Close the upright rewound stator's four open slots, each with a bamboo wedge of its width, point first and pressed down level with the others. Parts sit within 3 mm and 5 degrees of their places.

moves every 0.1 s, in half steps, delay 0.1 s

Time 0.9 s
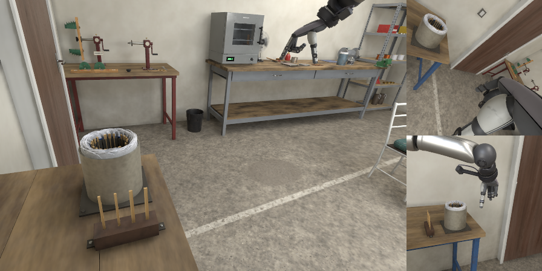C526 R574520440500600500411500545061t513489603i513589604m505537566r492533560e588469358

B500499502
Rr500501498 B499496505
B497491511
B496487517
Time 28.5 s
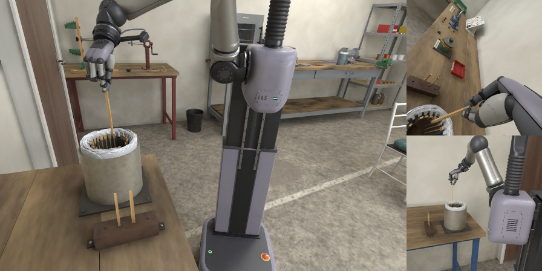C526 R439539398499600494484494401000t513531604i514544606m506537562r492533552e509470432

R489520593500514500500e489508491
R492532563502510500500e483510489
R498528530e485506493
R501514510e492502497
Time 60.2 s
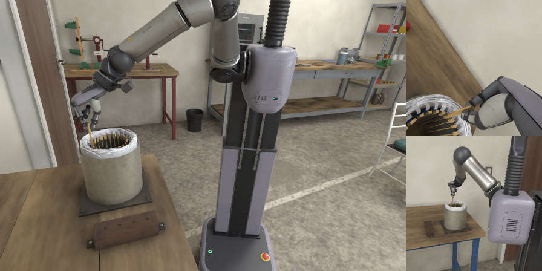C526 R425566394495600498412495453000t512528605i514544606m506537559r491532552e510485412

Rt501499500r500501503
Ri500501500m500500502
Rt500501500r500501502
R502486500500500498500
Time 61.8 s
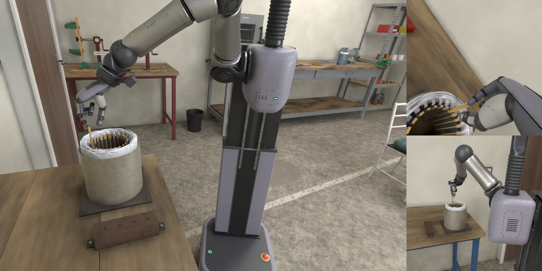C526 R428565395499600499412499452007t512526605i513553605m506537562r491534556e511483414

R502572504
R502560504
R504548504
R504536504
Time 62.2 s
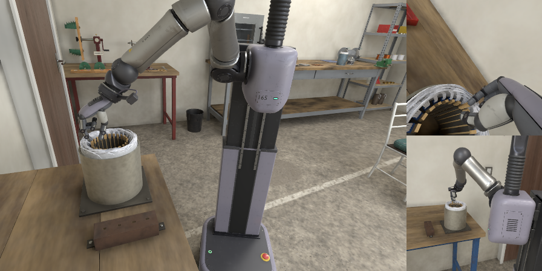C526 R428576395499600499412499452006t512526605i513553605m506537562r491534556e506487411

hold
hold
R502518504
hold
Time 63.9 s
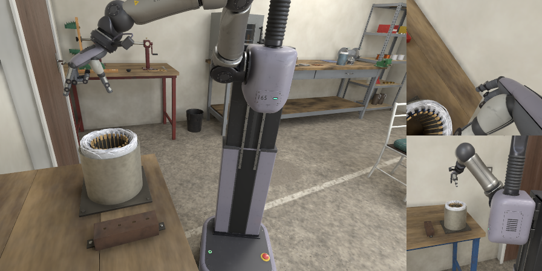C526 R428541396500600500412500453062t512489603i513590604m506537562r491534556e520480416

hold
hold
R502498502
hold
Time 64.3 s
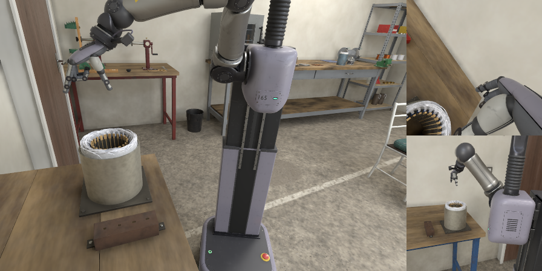C526 R429540396500600500412500452062t512489603i513589604m506537562r491534556e520480416

hold
hold
hold
hold
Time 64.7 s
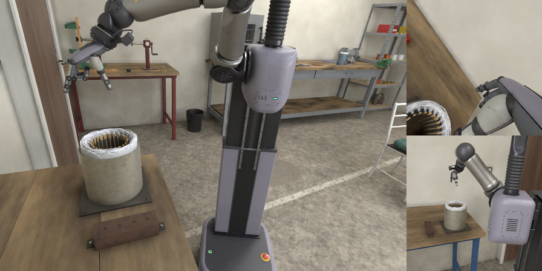C526 R429540396500600500412500452062t512489603i513589604m506537562r491534556e520480416

done
